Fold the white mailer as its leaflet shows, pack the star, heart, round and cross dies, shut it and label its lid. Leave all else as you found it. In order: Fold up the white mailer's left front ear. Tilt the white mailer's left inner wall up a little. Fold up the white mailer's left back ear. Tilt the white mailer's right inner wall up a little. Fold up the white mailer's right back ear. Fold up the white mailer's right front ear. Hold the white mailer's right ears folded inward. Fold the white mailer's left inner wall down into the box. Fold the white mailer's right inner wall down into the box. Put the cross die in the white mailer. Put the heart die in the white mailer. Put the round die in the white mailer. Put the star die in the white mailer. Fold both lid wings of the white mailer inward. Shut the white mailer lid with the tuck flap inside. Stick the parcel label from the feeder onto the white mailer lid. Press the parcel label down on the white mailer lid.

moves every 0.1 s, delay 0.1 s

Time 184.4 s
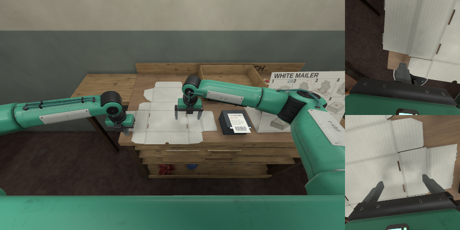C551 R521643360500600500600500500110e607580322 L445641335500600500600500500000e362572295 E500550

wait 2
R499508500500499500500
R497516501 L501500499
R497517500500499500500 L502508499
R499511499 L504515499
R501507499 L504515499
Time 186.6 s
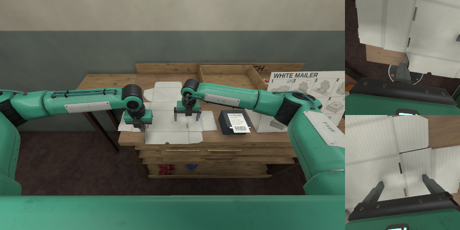C550 R520647361500600500600500502109e605582323 L468634335499600500600501500000e379572312 E500550

L525524499
L518525499
L510516499
L502503499
L490487500
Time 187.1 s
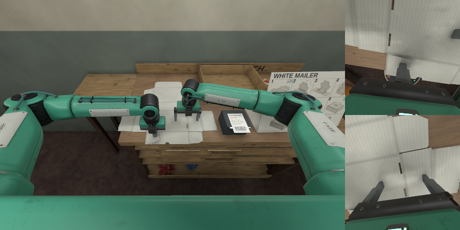C550 R520648361500600500600500501109e605582323 L480645335499600500600501500000e389579318 E500550

L476474500
R500507498 L460474501
L449484503e459484472
L446494512e461487470
L448499521
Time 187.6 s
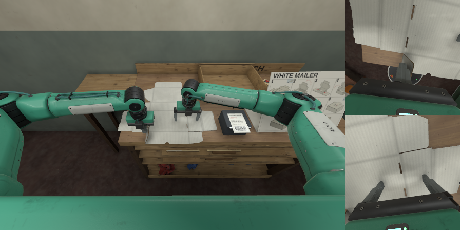C550 R520648361500600500600500501109e605582323 L465636335500600500600500500000e376573310 E500550

L451504527
L453506531
L455508534
L458510535
L459511536e496500495
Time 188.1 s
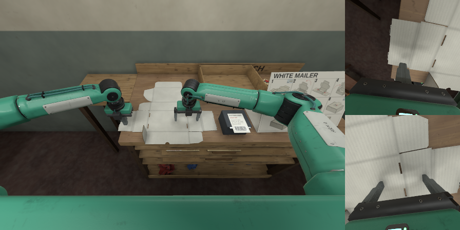C550 R521648361500600500600500501109e605582323 L439638350501600500600499500000e363570297 E500550

L462510534e499499499
L475505521
hold
L500499500
hold
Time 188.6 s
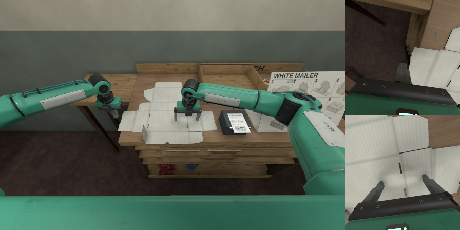C550 R521648361500600500600500501109e606582323 L424642363501600500600499500000e362570295 E500550

hold
hold
L502500499
hold
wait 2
L502510500
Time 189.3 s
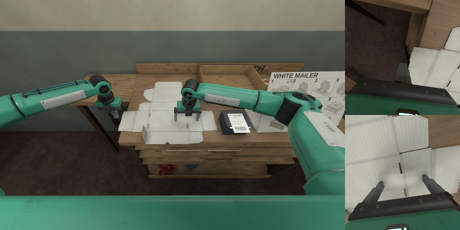C550 R521648361500600500600500501109e605582323 L424642363500600500600500500000e362570296 E500550

L504519500
L504518500
L504511500
L507505499
L510499499
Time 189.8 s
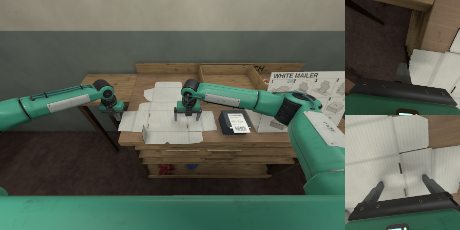C550 R521648361500600500600500501109e605582323 L425649363500600500600500500000e363573297 E500550

L509490500
L507481500
L513473500
L520469500e507489510
L527471500e510487514
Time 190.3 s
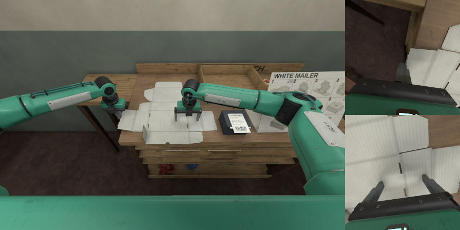C550 R521648361500600500600500501109e606582323 L429643363500600500600500500000e365572298 E500550

L532477500500500499500e514491517
L534486500
L530492502
L508489509
L489487519
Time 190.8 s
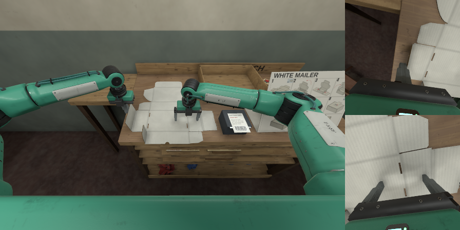C550 R520647361500600500600500501109e605582323 L443632364500600500600500500000e370567306 E500550

L494494535
L512507547
L520527544
L515541532e533518521
L507531516
